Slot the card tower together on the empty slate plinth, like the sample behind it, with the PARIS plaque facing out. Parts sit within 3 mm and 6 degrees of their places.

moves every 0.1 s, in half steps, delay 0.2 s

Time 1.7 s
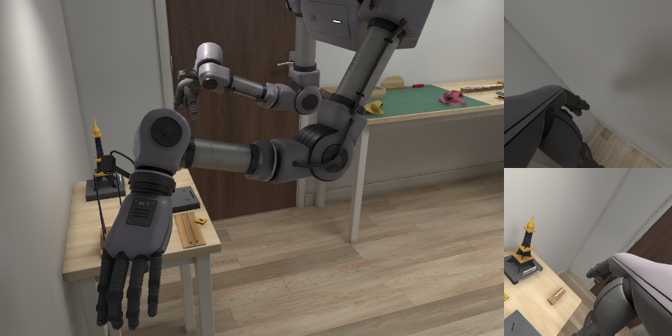C525 R444606579488599503447491584096t515488623i526605624m505606625r484606622l460602603e538592571 L452606366492600494514507599096t515512623i526395624m505394625r484394622l460398603e529581431

hold
R500504500 L500504500
R500516500e500516500 L500516500e500516500
R500530500e500534500 L500530500e500532500
R500544500e500544500 L500544500e500544500
R500552500e503544500 L500552500e501544501
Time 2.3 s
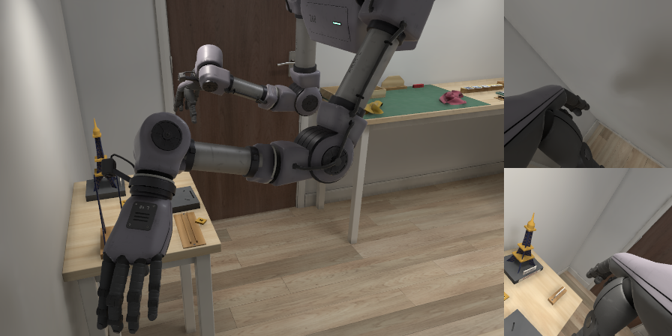C525 R444609579488599503447491584096t515488623i526605624m505606625r484606622l460602603e538593571 L452609366492600494514507599096t515512623i526395624m505394625r484394622l460398603e529582431

R500550500e506542500 L500550500e501544501
R501544501e501542501 L500544500e500542500
R500544500e500544500 L500542500e500544500
R500544500e500544500 L500542500e500544500
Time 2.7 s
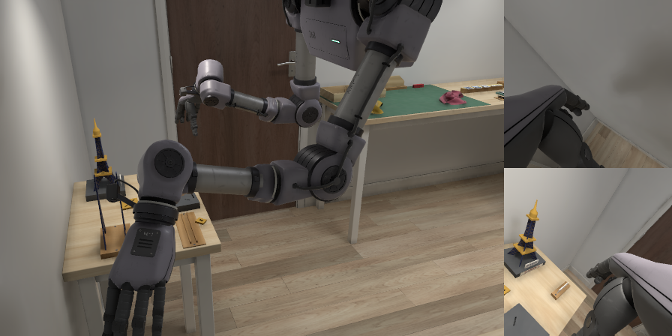C525 R444619579488599503447491584096t515488623i526605624m505606625r484606622l460602603e538603571 L452619366492600494514507599096t515512623i526395624m505394625r484394622l460398603e529592431

R500542500e499542499 L500542500e500542500
R500540500e500542500 L500542500e500542500
R500538500e500542500 L500540500e500542500
R500534500e497542500 L500534500e499540499
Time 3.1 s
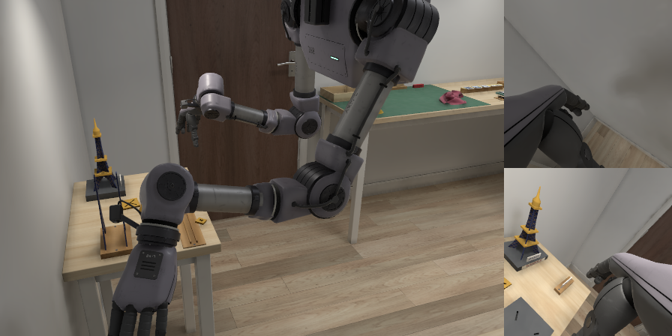C525 R444629579488599503447491584096t515488623i526605624m505606625r484606622l460602603e538612571 L452628366492600494514507599096t515512623i526395624m505394625r484394622l460398603e529601431

R500520500e494532500 L500518500e496530498
hold
hold
hold
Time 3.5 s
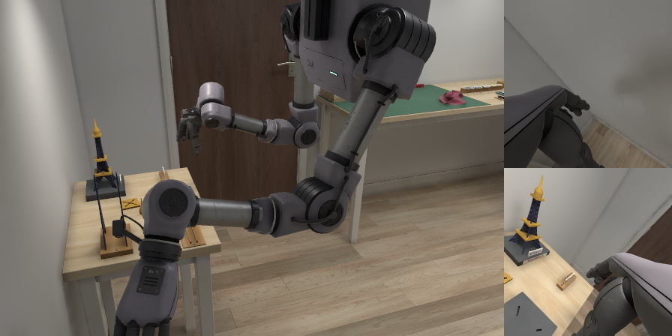C525 R445634579488599503447491584096t515488623i526605624m505606625r484606622l460602603e538621571 L452634366492600494514507599096t515512623i526395624m505394625r484394622l460398603e529609431

hold
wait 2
Rr501494501l500499500
Rr503467498l504482506
Rr505439474l510452499
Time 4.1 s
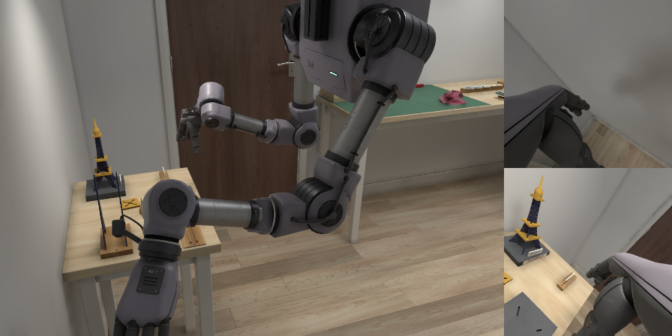C525 R444634579488599503447491584096t515488623i526605624m505606625r484606622l460602603e538621571 L452634366492600494514507599096t515512623i526395624m505394625r484394622l460398603e529609431

Rr504446453l512439473
Rr502471451l508459454
Rr500493470l502485460
Rr500499489
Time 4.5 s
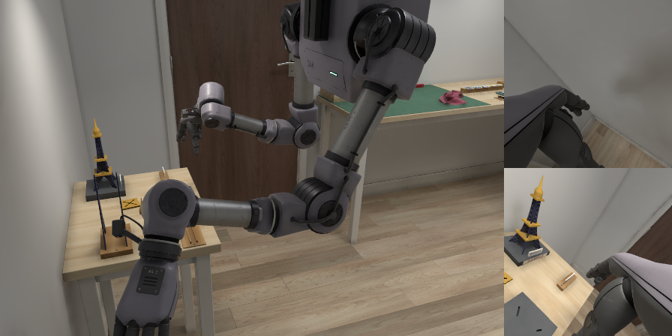C525 R444634579488599503447491584096t515488623i526605624m505606625r489542586l473542590e538621571 L452634366492600494514507599096t515512623i526395624m505394625r484394622l460398603e529609431

Rr500500496l500500494
Rt500503501i500497501m500497500 L503500503
R499502501499496501500t500506501i499494501m500493500 L510500508503504503500
R494506503496490501500t500509501i499491501m500491500 L523500517504508507500
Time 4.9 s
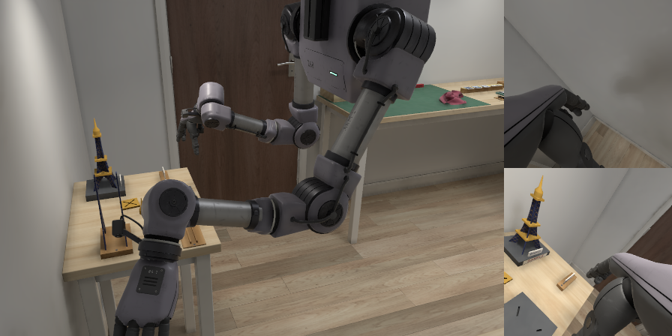C525 R444634579488599503447491584096t515488623i526605624m505606625r489540567l473537560e538621571 L452634366492600494514507599096t515512623i526395624m505394625r484394622l460398603e529609431

R494512505494486503500t500510501i499490500m500490500 L541500528506510513500
R490516507491480505500t500510500i499490500m500489500 L556500541510514518500
R487520509490474507500t500511500i499490500m500489500 L568500549512520522500
R482522510487468506500t500511500i499490500m500489500 L578500556514524525500
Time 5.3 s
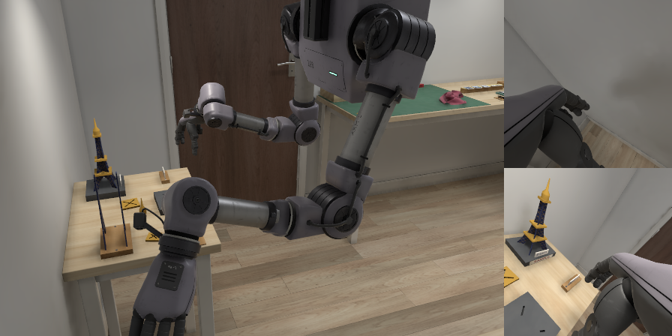C525 R443636580486599498440493580081t515499625i525593626m505595625r489540566l473537560e539620576 L458634371485599499520504598096t515512623i526395624m505394625r484394622l460398603e537613432

R481524512485466508500t500511500i499490500m500489500 L588498561516526526500
R481524512485466508500t500511500i499490500m500489500 L585498561516524526500
R481524509485466508500t500510500i499489500m500489500 L583498559514524528500
R480524510484466506500t500509500i499489500m500489500 L582498561516526526500
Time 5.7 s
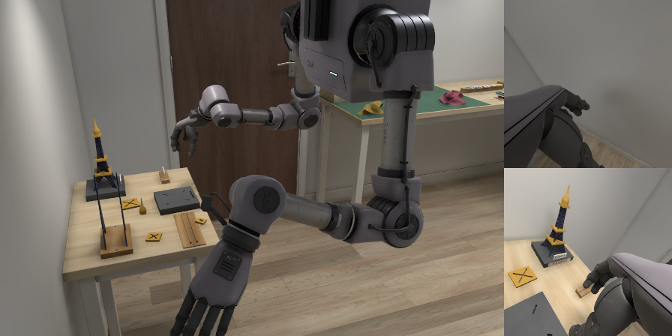C525 R439641581483597485423497564054t515512625i524581626m505581625r489540566l473537560e542613596 L474633384468594512536500593096t515512623i526395624m505394625r484394622l460398603e566618429

R481524509483466508500t500510500i499489500m500489500 L582498558516526526500
R480524510484466509500t500510500i499494500m500495500 L574500555514522525500
R480526510485466508500t500504500i500495500m500495500 L561500547513518520500
R477526513485466508500t500504500 L548500538512516516500
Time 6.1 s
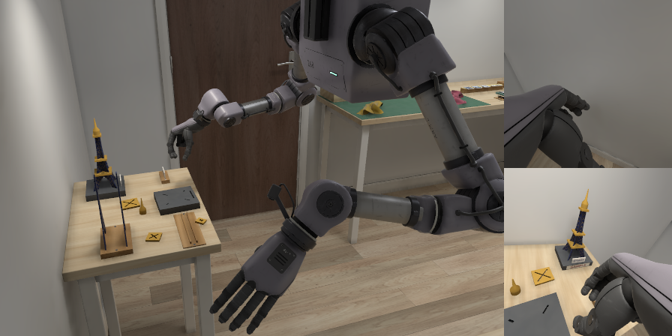C525 R435646583484594470410499543028t515524625i522567626m505567625r489540566l473537560e541599618 L491633397455585528553500585096t515512623i526395624m505394625r484394622l460398603e604604418

R477524510485466508500t500503499i500496499m500498499l500500499 L530500524508512512500
R477524510485466508500t501512497i499494498m500495498r500500498l500500498 L516502512505506506500
R477524513485468508500t500501500i500500499m500499500r500500499l500500499
R478524512485468508500i500502501m500501501l500500501 L500500500
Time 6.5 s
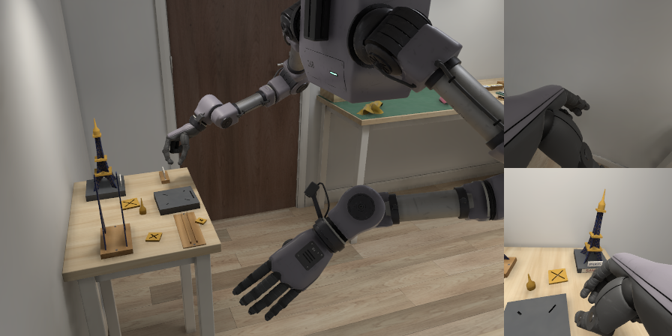C525 R431652584489589456402497518018t515530624i522562625m505564625r489540566l473537559e536590627 L500632405449577539561500579096t515512623i526395624m505394625r484394622l460398603e620583407

R480524510487470506500i500503501m500502501r500500501l500500501 L500500500
R480522510490472507500
R481524509488470505500
R483522508487468506500
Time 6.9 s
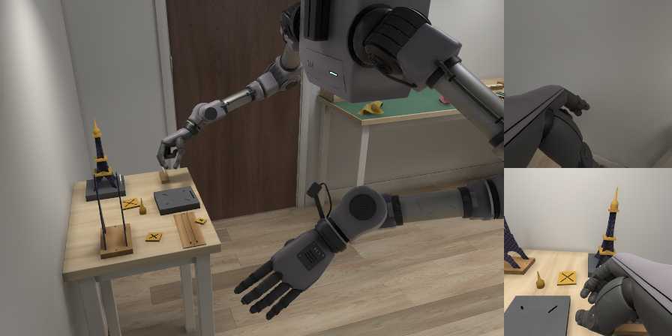C525 R426657587496584446400492496018t515530624i522563625m505563625r489540566l473537560e528587629 L501632405449577540561500579096t515512623i526395624m505394625r484394622l460398603e621581405

R483516505487472506500
R487512501491478505500
R492510500493484504500
R496506501496490501500
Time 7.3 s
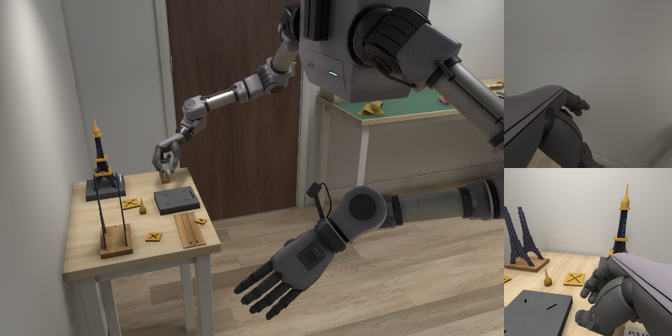C525 R423661588503579439403487478018t515530625i522563625m505563625r489540566l473537559e517590625 L501632405449577539561500579096t515512623i526395624m505394625r484394622l460398603e621581405

R499502501
hold
R500502500500500500500
hold
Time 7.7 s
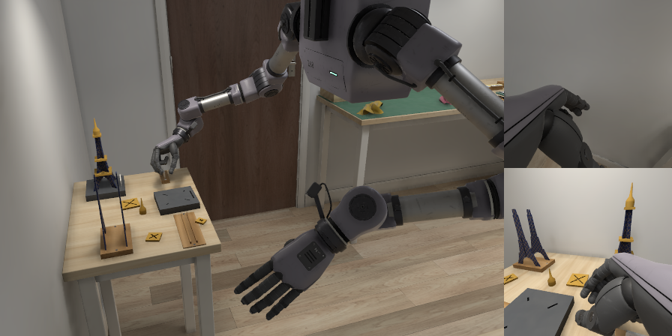C525 R422662588507577437405485471018t515530625i522563625m505563625r489540566l473537560e512592622 L501632405449577539561500579096t515512623i526395624m505394625r484394622l460398603e621581405

R500500500
B500499500
B500491500
B500476500
B500460500
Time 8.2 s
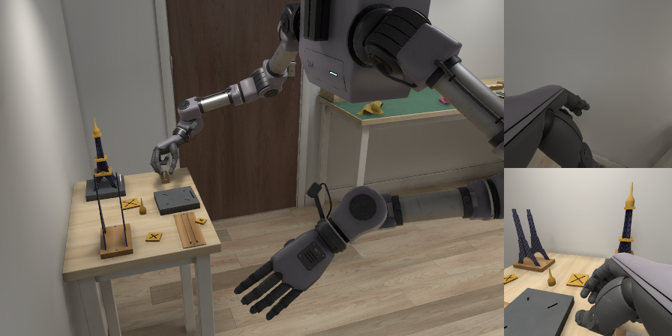C525 R421662588507577437405485471018t515530625i522563625m505563625r489540566l473537559e512592622 L501632405449577539561500579096t515512623i526395624m505394625r484394622l460398603e621581405

B500450500
B500447500
B500453499
B500464499
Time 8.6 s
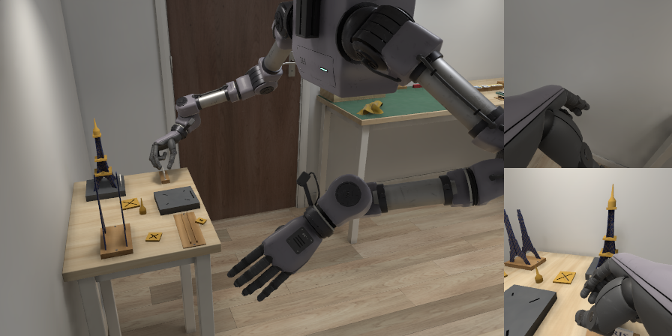C525 R417662602507577437405485471018t515530625i522563625m505563625r489540566l473537560e508592636 L496632419449577540561500579096t515512623i526395624m505394625r484394622l460398603e616581420

B500479500
hold
hold
hold
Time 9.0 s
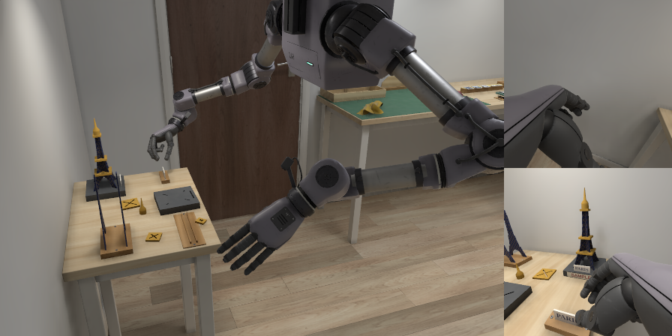C525 R412661619507577437405485471018t515530625i522563625m505563625r489540566l473537559e503592651 L491633436449576540561499579096t515512623i526395624m505394625r484394622l460398603e612581435

hold
hold
hold
R502506496
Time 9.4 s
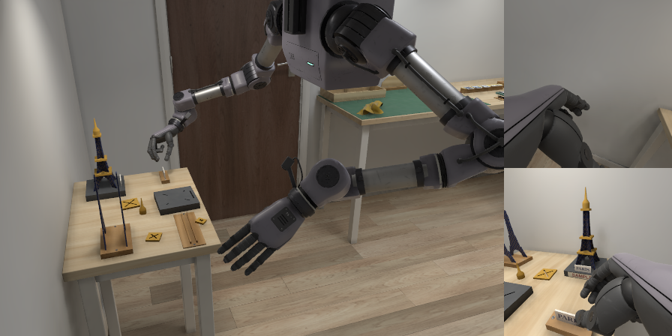C525 R412662618507577437405485471018t515530625i522563625m505563625r489540566l473537559e503592651 L491632434449577540561500579096t515512623i526395624m505394625r484394622l460398603e612581435

R503514489
R507526478
R510536472
R508536474
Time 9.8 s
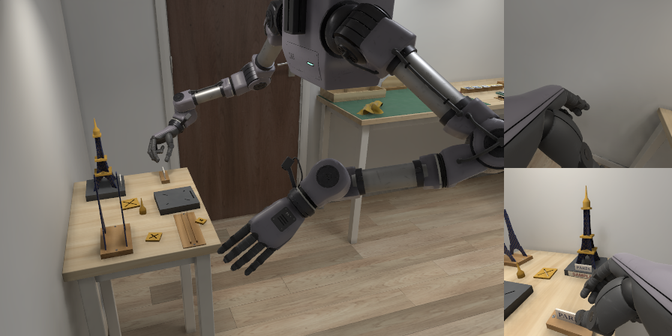C525 R413663617507577437405485471018t515530625i522563625m505563625r489540566l473537559e503593650 L491632435449577540561500579096t515512623i526395624m505394625r484394622l460398603e612581435

R505528479
R504516486
R503508494
R501504499
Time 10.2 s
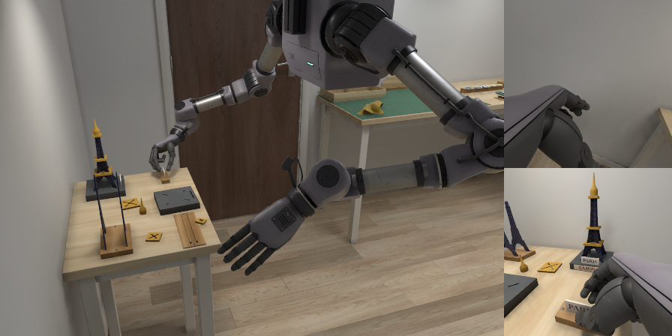C525 R414670611507577437405485471018t515530625i522563625m505563625r489540566l473537559e504598645 L491632435449577539561500579096t515512623i526395624m505394625r484394622l460398603e612581435

hold
hold
hold
Rt500505500i500496500m500497500
Rt500506500i500495500m500495500
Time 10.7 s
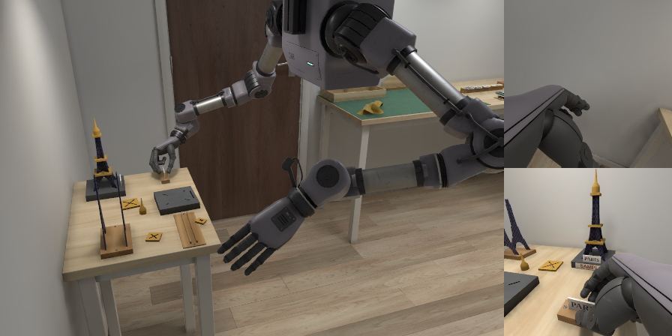C525 R415671610507577437405485471018t515530625i522563625m505563625r489540566l473537559e504599644 L491632435449577540561500579096t515512623i526395624m505394625r484394622l460398603e612581435

Rt500506500i500495500m500495500
Rt500505500i499495500m500495500
Rt500505500i499495500m500495500
Rt500505500i499494500m500495500
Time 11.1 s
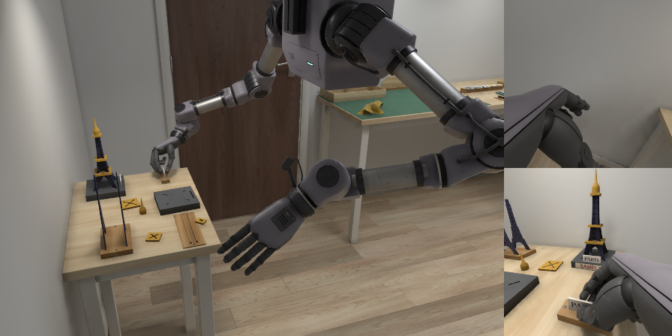C525 R415671610507577437405485471007t515536625i521558625m505558625r489540566l473537559e504599644 L491632435449577540561500579096t515512623i526395624m505394625r484394622l460398603e612581435

Rt500505500i500495500m500495500
Rt501508497i500495498m500497498
Rt503523489i499489494m500491494r500500497l500500498
Rt505536480i499482490m500485490
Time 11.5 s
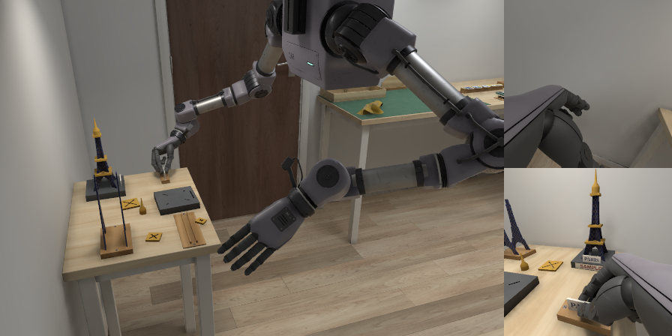C525 R415671610507577437405485471000t515539625i521554626m505553626r489540566l473537559e504599644 L491632435449577540561500579096t515512623i526395624m505394625r484394622l460398603e612581435

Rt505537478i498480490m500483490r500500497l500500497
Ri498479490r500500497
Rr500500497l500500498
Rt506535480m500483490r500500497l500500498
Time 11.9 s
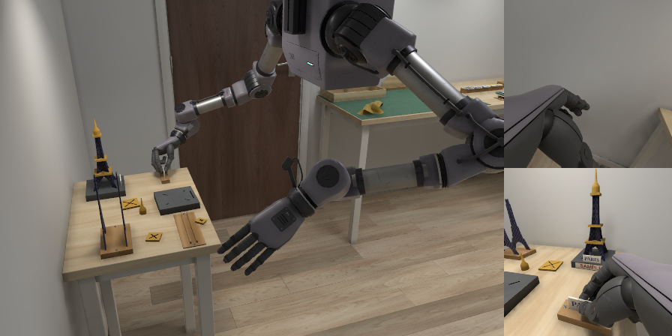C525 R415671610507577437405485471000t515542624i521554625m505553624r489540563l473537557e504599644 L491632435449577540561500579096t515512623i526395624m505394625r484394622l460398603e612581435

Ri498478489r500501497l500500498
R500494500
R500486500r500501498l500501498
R499474501
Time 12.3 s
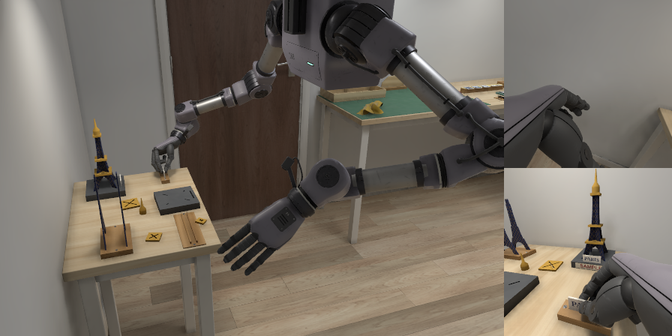C525 R415671610507577437405485471000t515542623i521554625m505553625r488541559l473537554e504599644 L491632435449577540561500579096t515512623i526395624m505394625r484394622l460398603e612581435

R499458501r500501498l500501498
R500456500
R500466500
R501480499r500501499l500501499
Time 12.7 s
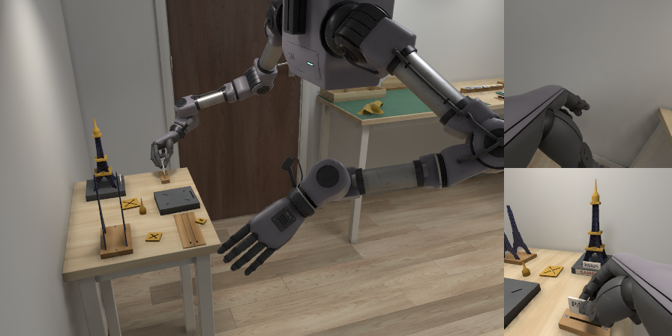C525 R415664611507577437405485471000t515542623i521554625m505553625r488542557l473539552e506596648 L491632435449577540561500579096t515512623i526395624m505394625r484394622l460398603e612581435

hold
hold
hold
hold
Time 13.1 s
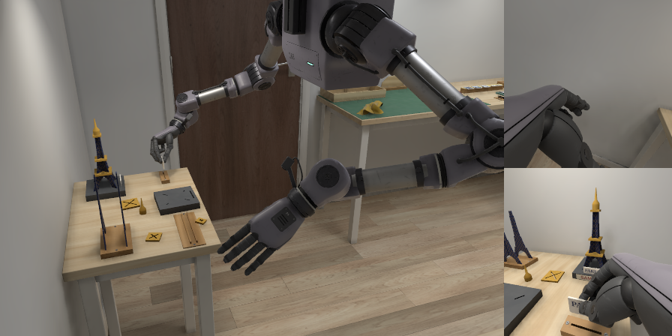C525 R415661610507577437405485471000t515542623i521554625m505553625r488543555l472539551e507593651 L491632435449577540561500579096t515512623i526395624m505394625r484394622l460398603e612581435

R505498493500498500500
R512496484
R524494467
R536492451
R549490434499498501500
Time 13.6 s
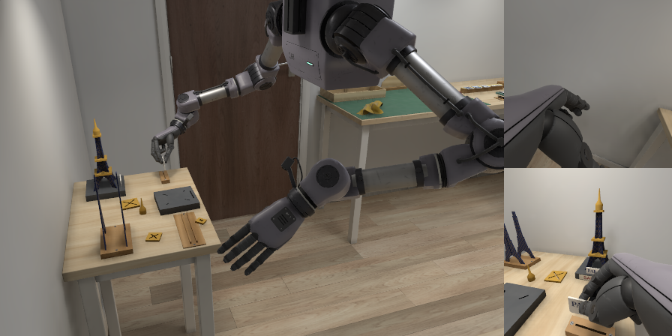C525 R416660608507577437406485471000t515542623i521554625m505553625r488543555l472540551e508593652 L491632435449577540561500579096t515512623i526395624m505394625r484394622l460398603e612581435

R559490422497496500500
R562498417
R564506413500498500500
R564516413499498501500
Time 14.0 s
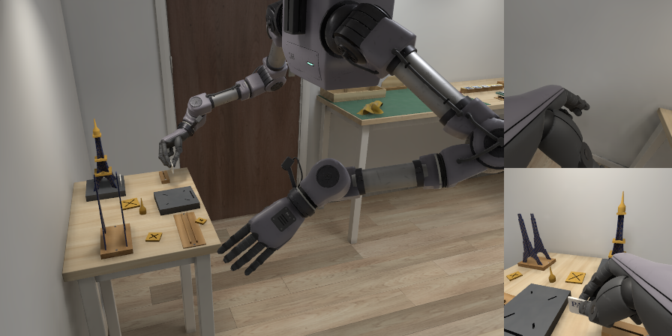C525 R428658593508577436406484469000t515542623i521554625m505553625r488543555l472540551e517594652 L491632435449577540561500579096t515512623i526395624m505394625r484394622l460398603e612581435

R561522418497496500500
R550522433
R539520448500498500500
R527514465
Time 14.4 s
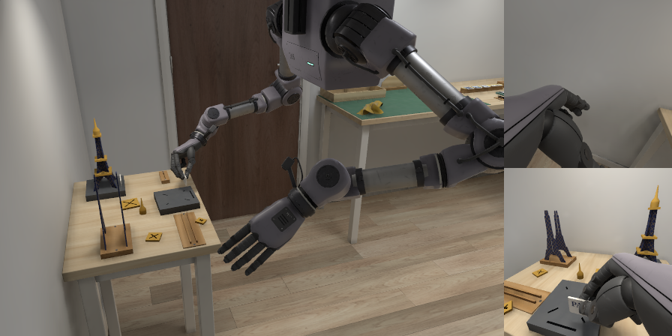C525 R441662575509576436407484467000t515542623i521554625m505553625r488543555l472540551e531605640 L492632434449577539561500579096t515512623i526395624m505394625r484394622l460398603e612581435

R517508477
hold
R501502499
hold
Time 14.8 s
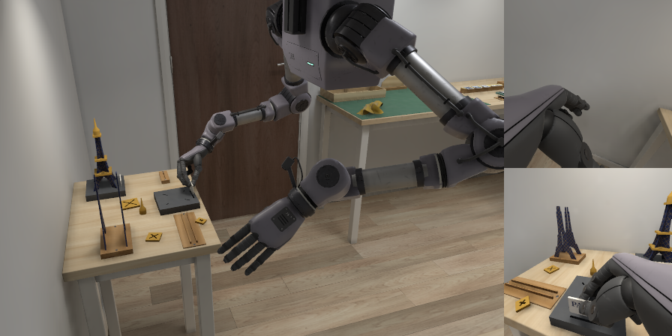C525 R446665568510576436407484467000t515542623i521554625m505553625r488543555l472540551e538610631 L491632435449577539561500579096t515512623i526395624m505394625r484394622l460398603e612581435

R500500500
hold
R500502500
R500508500
R500512500
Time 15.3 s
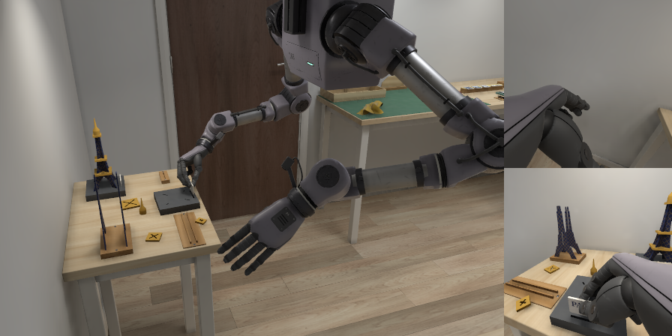C525 R446665568510576436407484467000t515542623i521554625m505553625r488543555l472540551e539610631 L491632435449577540561500579096t515512623i526395624m505394625r484394622l460398603e612581435

R500514500
R500512500
R500510500
hold
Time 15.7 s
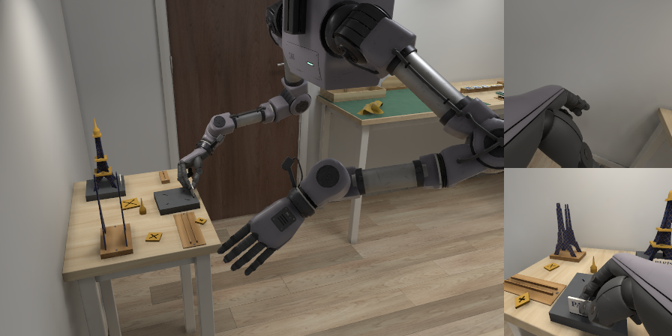C525 R446667568510576436407484467000t515542623i521554625m505553625r488543555l472540551e538610630 L491632435449577540561500579096t515512623i526395624m505394625r484394622l460398603e612581435

R500506500
hold
hold
Rt506534480i498477488l500501500
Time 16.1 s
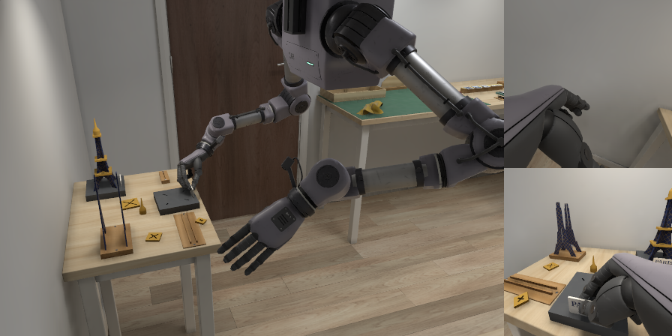C525 R446668568509576436407484467000t515542623i521554625m505553624r488543555l472540551e538611629 L491632435449577540561500579096t515512623i526395624m505394625r484394622l460398603e612581435

hold
hold
R503500500
R503496500
R501492501
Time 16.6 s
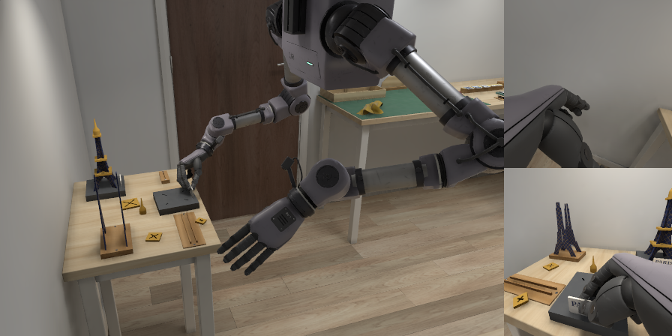C525 R446668568509576436407484467000t516542623i521554625m505553624r488543555l472540551e538611629 L491632435449577540561500579096t515512623i526395624m505394625r484394622l460398603e612581435

R497490500
hold
hold
hold
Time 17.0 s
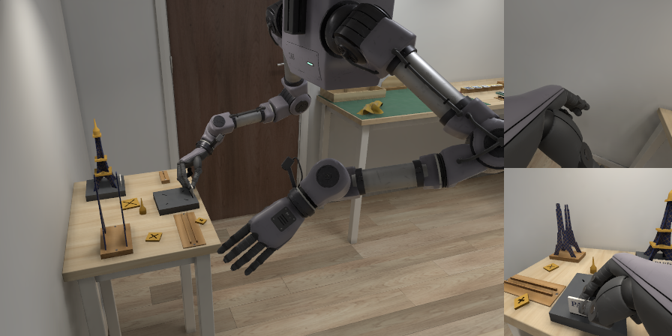C525 R446666568510576436407484467000t515542623i521554625m505553624r488543555l472540551e538611630 L491632435449577540561500579096t515512623i526395624m505394625r484394622l460398603e612581435

hold
R500502500499500501500
R500504500500498503500
R500508500
R499508499
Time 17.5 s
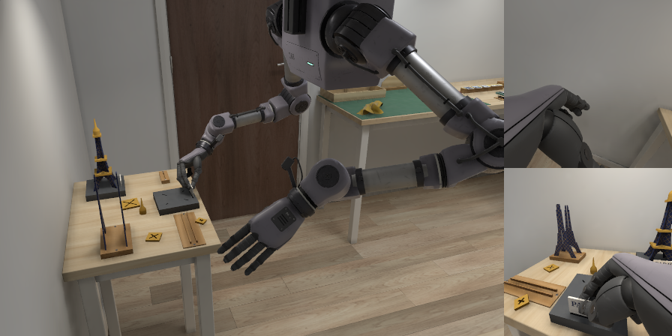C525 R446667568509576436407483467000t515542623i521554625m505553624r488543555l472540551e538611630 L491632435449577540561500579096t515512623i526395624m505394625r484394622l460398603e612581435

R500508500
hold
R500502500t505534481m500484491
hold
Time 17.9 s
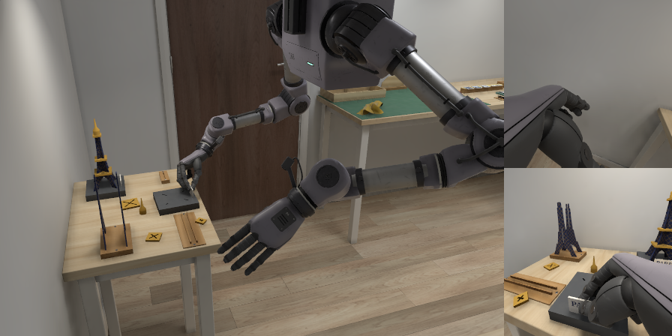C525 R446668568509576436408483466000t516542623i521554625m505553624r488543555l472540551e537611629 L491632435449577540561500579096t515512623i526395624m505394625r484394622l460398603e612581435

hold
R500502500501500501500
R500504500
R500510500
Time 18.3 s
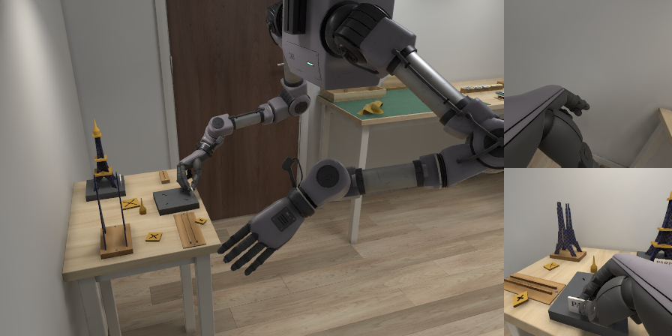C525 R445668568509576436408483466000t515542623i521554625m505553625r488543555l472540551e537611629 L491632435449577540561500579096t515512623i526395624m505394625r484394622l460398603e612581435

R500512500
R500512500
R500508500
hold
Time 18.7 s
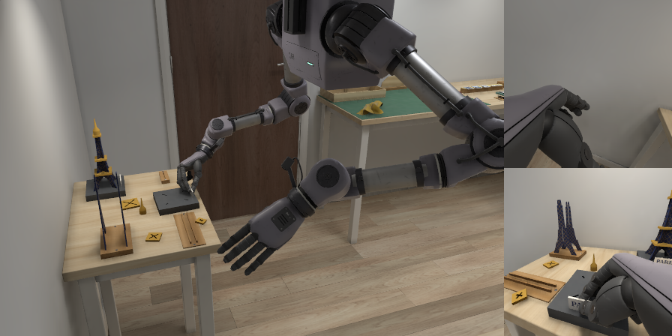C525 R445670568509577436408482466000t515542624i521554625m505553625r488543555l472540551e537611628 L491632435449577540561500579096t515512623i526395624m505394625r484394622l460398603e612581435

hold
Rt502518492i499488495m500492496
R501504499t500501500i500499500m500499500
R500502500t500499500i500501500m500501500
hold
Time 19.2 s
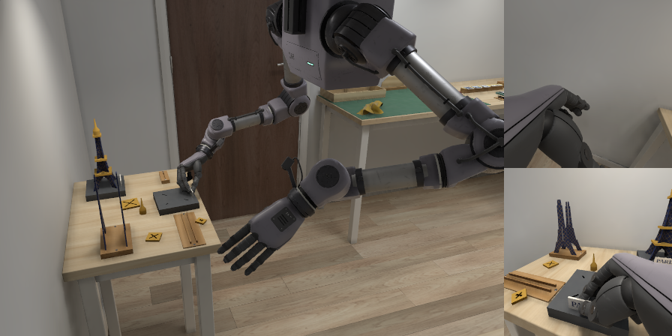C525 R445670568509576436408482466000t515541624i521554625m505553624r488543555l472540551e537612628 L491632435449577540561500579096t515512623i526395624m505394625r484394622l460398603e612581435

R500500500t500501499i500501500m500501500
Rt500500499i500501499m500502500
Rt500496499i501505499m500506500r500500501
Rt500491500i501508500m500510500r500498505l500498504
Rm500508501r500497506l501497505
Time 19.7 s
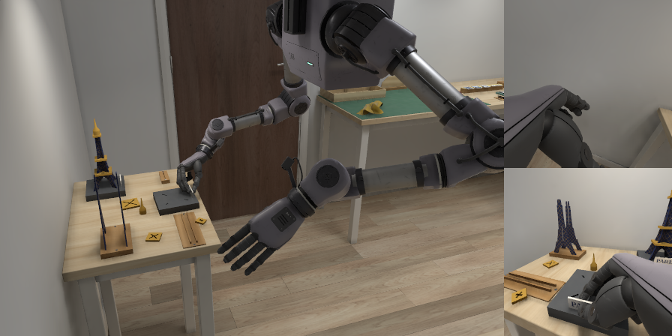C525 R445670568509577436408482466001t515539624i521556625m505555624r488543555l472540551e537612628 L491632435449577540561500579096t515512623i526395624m505394625r484394622l460398603e612581435

Rt500495501i500503501m500504501r500498507l501498506
R500498500r500499505l500499504
R500494503r500500504l500500503
R498492507
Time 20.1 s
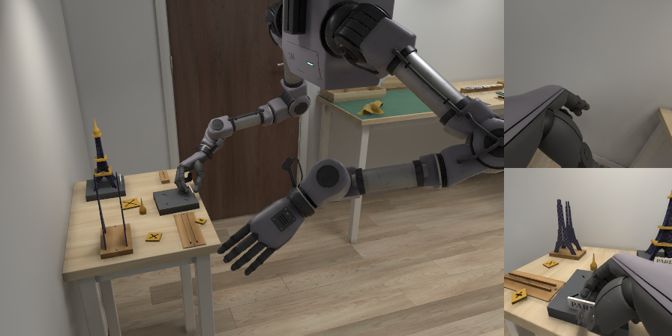C525 R445670568509577436408482466017t515531624i522563625m505563625r489540561l473538555e537612628 L491632435449577540561500579096t515512623i526395624m505394625r484394622l460398603e612581435

R495484515l500500501
R492474521
R488466522
R482460519
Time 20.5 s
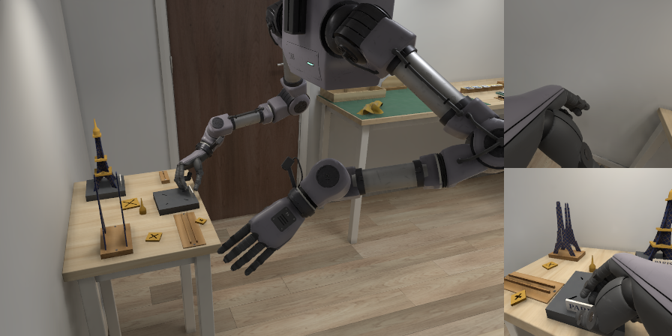C525 R445668569509577436408482466018t515530624i522563626m505564625r489540566l473538559e537610630 L491632434449577540561500579096t515512623i526395624m505394625r484394622l460398603e612581435

R473462509
R464470493
R452476468497500500500
R443484449
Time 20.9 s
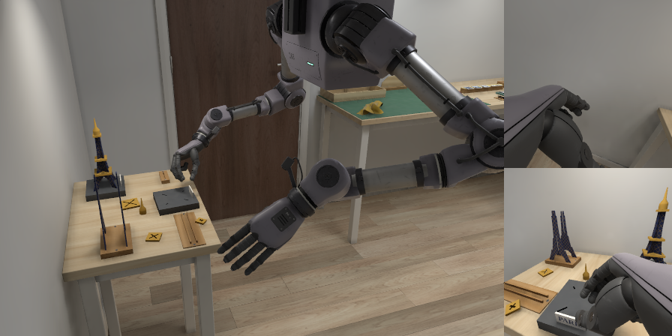C525 R441660573509577436408482466018t515530624i522563626m505564625r489540566l473537559e533607637 L491632435449577540561500579096t515512623i526395624m505394625r484394622l460398603e612581435

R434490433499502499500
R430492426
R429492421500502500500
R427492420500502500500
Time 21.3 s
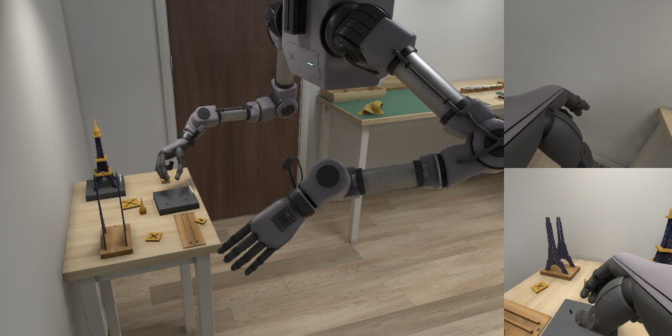C525 R429657564509576435407482467018t515530624i522563626m505564625r489540566l473537559e525614624 L491632435449577539561500579096t515512623i526395624m505394625r484394622l460398603e612581435

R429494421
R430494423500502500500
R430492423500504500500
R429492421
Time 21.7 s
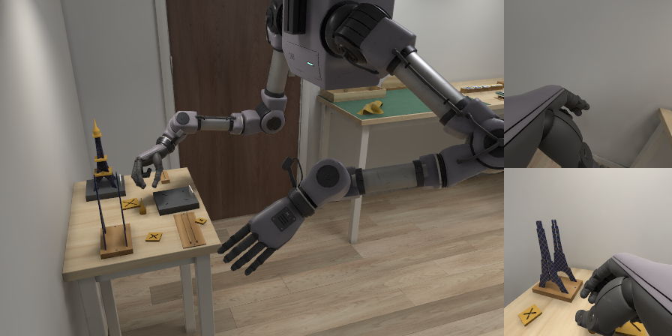C525 R414655547509575435407483468018t515530624i522563626m505564625r489540566l473537559e511620602 L491632435449577539561500579096t515512623i526395624m505394625r484394622l460398603e612581435

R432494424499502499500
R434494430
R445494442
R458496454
